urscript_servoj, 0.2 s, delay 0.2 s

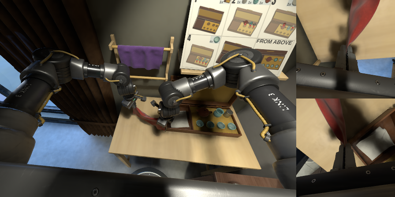R joints 89 5 -116 112 -68 -22 131, 437 -58 156, 20 2 -98, 89 -43 17, 2. L joints 87 20 -110 98 -64 -13 50, 531 131 157, 15 -7 -99, -88 44 -17, 2. Torso joints 888. Base. Head 5 52. Camera 126 6 758, 62 5 -78, 8 -100 0
servoj([1.5582, 0.0861, -2.0222, 1.9555, -1.1878, -0.3769, 2.2888]) # right
rq_move(250) # right
servoj([1.5124, 0.3511, -1.9142, 1.7066, -1.1086, -0.2354, 0.8685]) # left
rq_move(250) # left
set_torso([0.888])
set_base([0.000, 0.000, 0.0000])
set_head([0.0788, 0.8991])

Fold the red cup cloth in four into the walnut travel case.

servoj([1.5397, 0.0912, -2.0285, 1.9387, -1.1736, -0.3866, 2.2663]) # right
rq_move(246) # right
servoj([1.4977, 0.3444, -1.9198, 1.6842, -1.1013, -0.2370, 0.8536]) # left
rq_move(245) # left
set_head([0.0777, 0.8982])
